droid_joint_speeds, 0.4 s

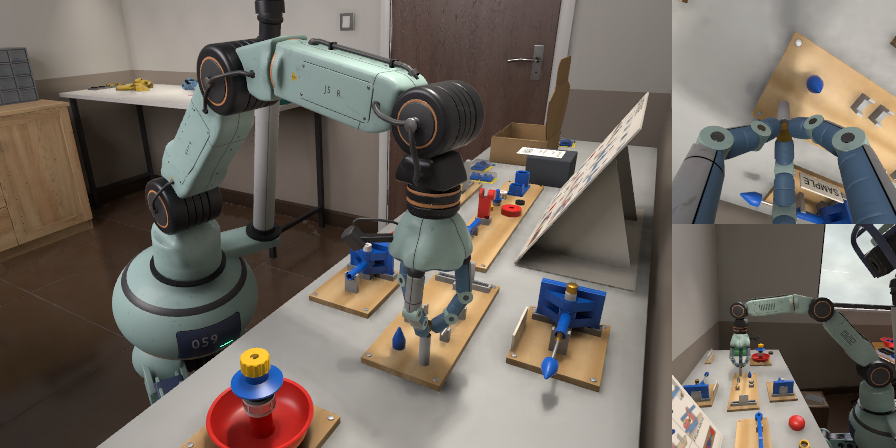R joints -13 26 60 -3 80 -102, 590 118 853, 0 0 -100, -42 91 0, 8, tips 0 -11 146, 10 6 146, -10 6 146. Torso joints 23. Base. Camera 963 -249 1202, -78 50 -39, 55 84 -2

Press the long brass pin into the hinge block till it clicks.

[-0.02, -0.03, -0.26, 0.00, 0.28, 0.00, 0.92, 0.000, 0.000, 0.000, 0.000, 0.000, 0.000, 0.000, 0.000, 0.000, 0.000, 0.000, 0.000, 0.000]
